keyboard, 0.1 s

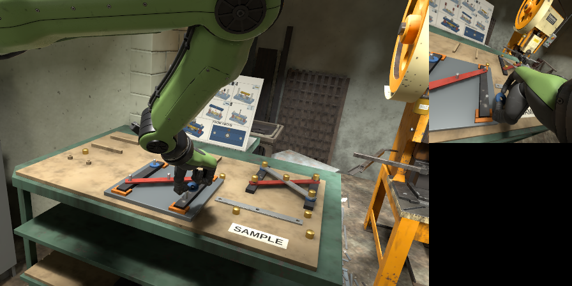R -14 350 650, 0 98 19, 73 -13 67, 13, tips 17 27 107, 17 65 108, 6 45 63, -10 43 55. Base. Camera 427, 3 34 94, 99 -10 0

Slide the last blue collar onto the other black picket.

> x13 B 0 0 0.1
